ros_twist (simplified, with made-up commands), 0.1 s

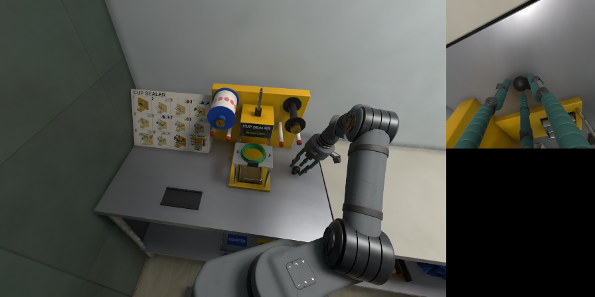R 484 -350 39, 16 18 -97, -99 7 -15, 46. Base. Head -15 47. Camera 18 148 800, 66 -17 -73, -26 -97 0

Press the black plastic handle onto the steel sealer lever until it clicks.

twist: {linear: {x: 0.004, y: 0.010, z: -0.045}, angular: {x: 0.00, y: 0.00, z: 0.00}}
gripper: {position: 0.046}
cmd_vel: {linear: {x: 0.000, y: 0.000}, angular: {z: 0.00}}
head: {pan: 0.00, tilt: 0.00}
